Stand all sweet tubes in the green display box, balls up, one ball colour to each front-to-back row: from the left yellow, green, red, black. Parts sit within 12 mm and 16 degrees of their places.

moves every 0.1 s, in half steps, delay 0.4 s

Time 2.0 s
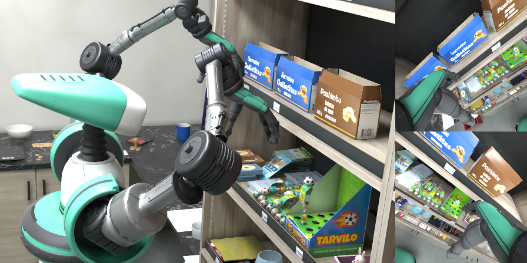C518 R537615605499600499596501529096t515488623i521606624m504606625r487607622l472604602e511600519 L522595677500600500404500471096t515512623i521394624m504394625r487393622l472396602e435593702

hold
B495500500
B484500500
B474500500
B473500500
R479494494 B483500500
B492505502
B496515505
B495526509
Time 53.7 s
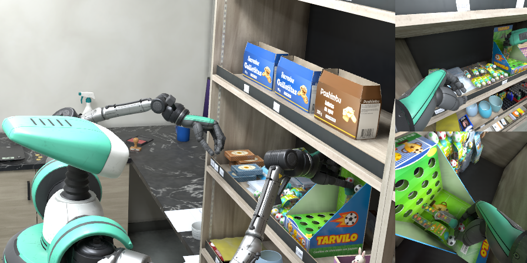C518 R603646618595530493504512599009t515529624i515563626m507544567r490541560l478540555e524682547 L522657699537580454407530478005t515463625i521443625m504443625r487443622l472440609e405654736

Rt500497500
Ri499503500m500500501r500500501l500500501
Rt501500500m500499503r500500502l500500502
Ri500501500m500499505l500500503
R500498500m499500505r500500502
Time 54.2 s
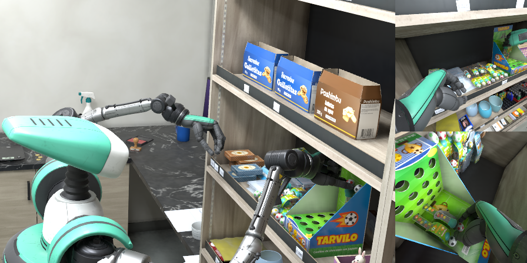C518 R603646618595531493504512599013t515527624i515566626m507544568r490541560l478540555e524682547 L522657699537580454407530478005t515463625i521443625m504443625r487443622l472440609e405655736

R500496500m499500502r500500502
R500494500i500499499m500500502l500500502
R498494501r500500502
Rl501500501
Rr500500502
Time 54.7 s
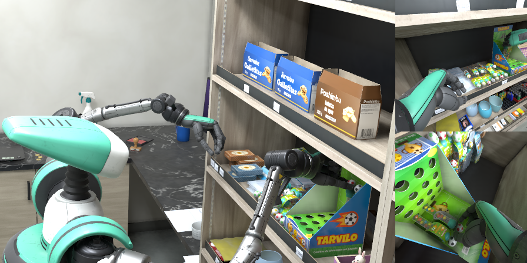C518 R603646618595531493504512599015t515526624i515569626m507543572r490541562l478540557e524682547 L522657699537580454407530478005t515463625i521443625m504443625r487443622l472440609e405655736

Rr500499501l501499501
Rr500499501
hold
hold
hold
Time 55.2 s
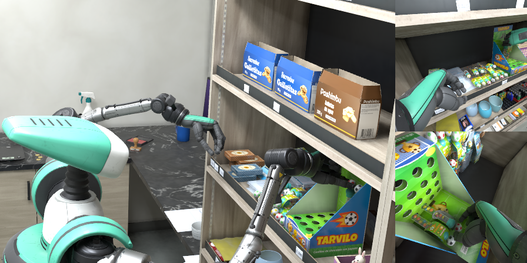C518 R603646618595531493504512599015t515526624i515568625m507543574r490541565l479540559e524681547 L522657699537580454407530478005t515463625i521443625m504443625r487443622l472440609e405655736

hold
hold
hold
hold
hold
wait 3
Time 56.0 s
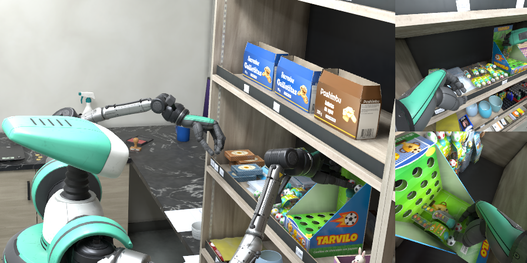C518 R603646618595531493504512599015t515526624i515568625m507543574r490540566l479539560e524681547 L522657699537580454407530478005t515463625i521443625m504443625r487443622l472440609e405655736

hold
hold
hold
hold
hold
